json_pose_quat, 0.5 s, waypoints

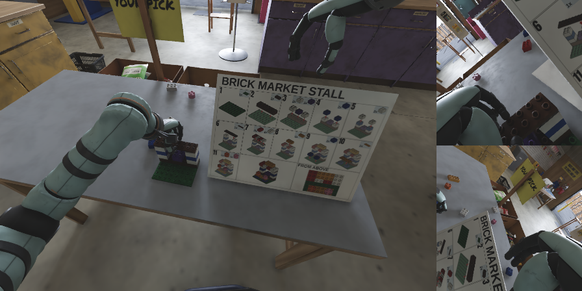R 520 -198 1122, 0 0 -100, 91 42 0, 52, tips 13 7 104, 18 71 105, 3 71 105. L 546 81 868, -8 -14 -99, -96 27 4, 16, tips 14 -19 91, 14 -58 92, 5 -37 55. Base. Camera 200 -7 1272, 64 -6 -77, -7 -100 2
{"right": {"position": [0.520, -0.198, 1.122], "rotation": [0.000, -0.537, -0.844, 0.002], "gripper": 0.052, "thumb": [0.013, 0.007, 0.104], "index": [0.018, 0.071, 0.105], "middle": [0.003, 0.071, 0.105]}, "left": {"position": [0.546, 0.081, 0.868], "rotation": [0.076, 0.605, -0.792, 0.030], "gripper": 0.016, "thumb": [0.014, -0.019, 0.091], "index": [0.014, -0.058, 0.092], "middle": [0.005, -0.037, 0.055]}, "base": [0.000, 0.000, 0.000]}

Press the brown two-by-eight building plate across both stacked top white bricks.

{"right": {"rotation": [0.000, -0.537, -0.844, 0.003], "thumb": [0.013, 0.008, 0.104]}, "left": {"position": [0.545, 0.082, 0.867], "rotation": [0.077, 0.605, -0.792, 0.030], "gripper": 0.022, "thumb": [0.014, -0.015, 0.091], "index": [0.014, -0.061, 0.092], "middle": [0.005, -0.037, 0.056]}}
